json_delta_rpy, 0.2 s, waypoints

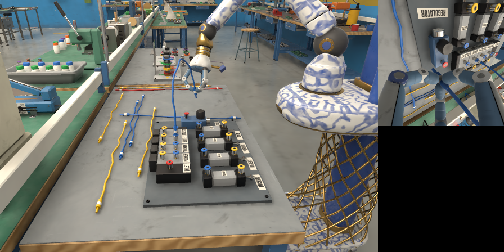R 542 -52 939, 22 47 -85, 49 70 52, 9, tips 0 -12 131, 10 5 132, -12 6 131. Base. Camera 614 987 1309, -4 -89 -45, -100 5 -1

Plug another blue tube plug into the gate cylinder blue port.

{"arm": {"position": {"x": -3.7, "y": 55.4, "z": -8.6}, "rotation": {"roll": 3.6, "pitch": -4.9, "yaw": -7.7}, "grip": 0.00, "thumb": {"thumb_x": 0.0, "thumb_y": 0.4, "thumb_z": -0.7}, "index": {"index_x": -8.6, "index_y": -0.9, "index_z": -5.0}, "middle": {"middle_x": 8.1, "middle_y": -0.9, "middle_z": -4.9}}, "base": {"forward": 0.0, "left": 0.1, "turn_left": 0.0}}
